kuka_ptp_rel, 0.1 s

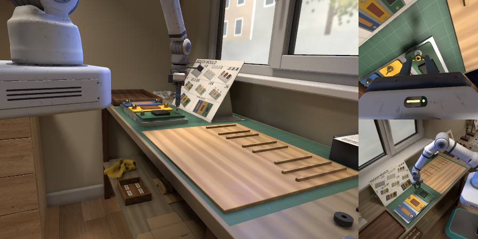R joints -16 52 99 1 29 56, 591 155 87, 0 1 -100, -66 -75 -1, 35. Torso joints 610. Base. Camera -95 -633 270, 64 73 -24, 76 -65 5

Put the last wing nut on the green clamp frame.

PTP_REL {A1 0.01, A2 0.62, A3 -0.23, A4 0.00, A5 -0.37, A6 -0.02}
GRIP(0.0)
